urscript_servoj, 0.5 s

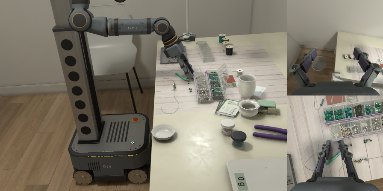R joints -12 17 99 8 -59 17, 468 -321 28, 46 -10 -88, -21 -98 0, 28. L joints 7 0 128 0 -79 -170, 575 215 351, 83 0 -56, 10 -98 15, 106. Torso joints 791. Camera 397 -1546 624, -10 86 -49, 99 6 -9
servoj([-0.2055, 0.2948, 1.7193, 0.1476, -1.0334, 0.2985]) # right
rq_move(187) # right
servoj([0.1197, -0.0050, 2.2392, -0.0023, -1.3760, -2.9652]) # left
rq_move(0) # left
set_torso([0.791])

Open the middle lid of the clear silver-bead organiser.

servoj([-0.3274, 0.3993, 1.8323, 0.1440, -0.9510, 0.1589]) # right
rq_move(220) # right
servoj([0.1199, -0.0065, 2.2392, -0.0032, -1.3761, -2.9661]) # left
